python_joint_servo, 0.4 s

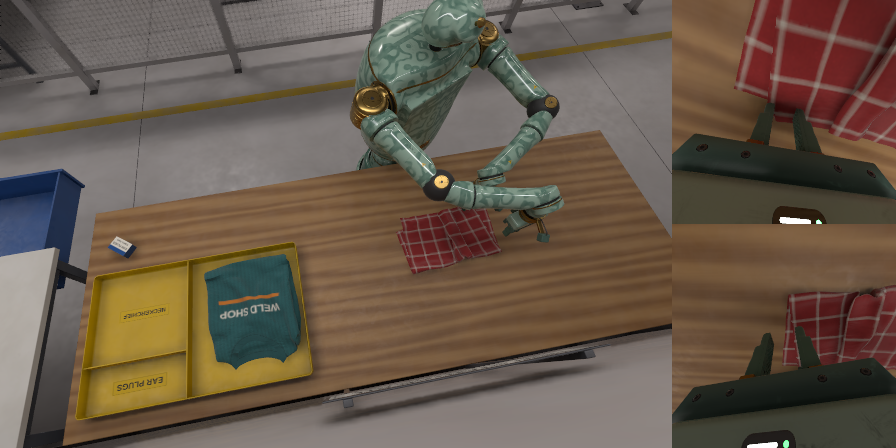R joints 86 3 -74 52 108 -114 -81, 604 -35 107, 0 1 -100, -25 -97 -1, 31. L joints 86 8 -101 89 105 -92 91, 439 -19 14, -1 0 -100, -35 -94 1, 28. Torso joints 289. Base. Camera 621 -756 1137, -35 24 -91, 61 79 -3
right.servo_j([1.508, 0.044, -1.289, 0.900, 1.886, -1.992, -1.418])
right.gripper.move(0.031)
left.servo_j([1.503, 0.140, -1.760, 1.555, 1.828, -1.610, 1.580])
left.gripper.move(0.028)
torso.move(0.289)
base.move(0.000, 0.000, 0.000)

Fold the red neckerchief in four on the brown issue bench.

right.servo_j([1.509, 0.043, -1.288, 0.897, 1.887, -1.992, -1.419])
left.servo_j([1.498, 0.129, -1.763, 1.546, 1.821, -1.607, 1.582])
left.gripper.move(0.016)
